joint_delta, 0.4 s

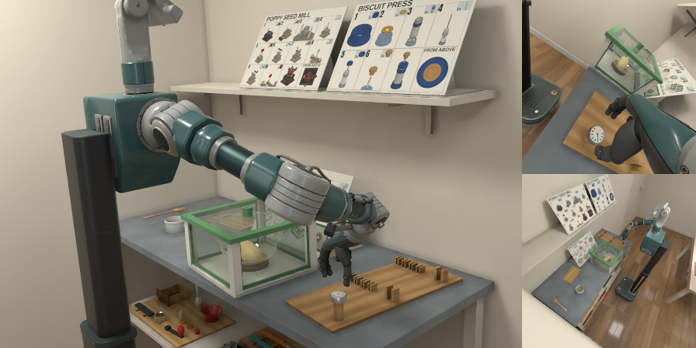R joints 21 73 -45 96 111 -59 -83, 399 -304 133, 0 1 -100, 11 99 1, 59, tips 15 10 124, 24 84 126, 7 84 125, -10 41 66, -22 39 59. Torso joints 907. Base. Camera -510 -1212 710, 59 78 -23, 79 -61 -5

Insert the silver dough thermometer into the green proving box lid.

R496483496482492504489501t500500500i500500500m500500500r500500499l500500499 B500500500
